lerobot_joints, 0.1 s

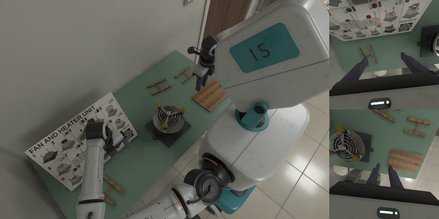R joints 128 44 -116 123 -67 78 68, 359 -172 1039, 0 0 -100, 5 -100 0, 32. L joints 113 75 -109 114 -83 91 39, 391 363 999, 0 0 -100, 0 -100 0, 124. Torso joints 391. Camera 59 388 1809, 37 -37 -85, -71 -71 0
{"right_j1.pos": 127.8, "right_j2.pos": 44.0, "right_j3.pos": -115.9, "right_j4.pos": 122.8, "right_j5.pos": -66.6, "right_j6.pos": 77.9, "right_j7.pos": 67.5, "right_grip.pos": 25, "left_j1.pos": 113.3, "left_j2.pos": 74.8, "left_j3.pos": -108.5, "left_j4.pos": 114.4, "left_j5.pos": -82.9, "left_j6.pos": 91.2, "left_j7.pos": 38.9, "left_grip.pos": 97, "t1.pos": 390.8}

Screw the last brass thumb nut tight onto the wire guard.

{"done": true}
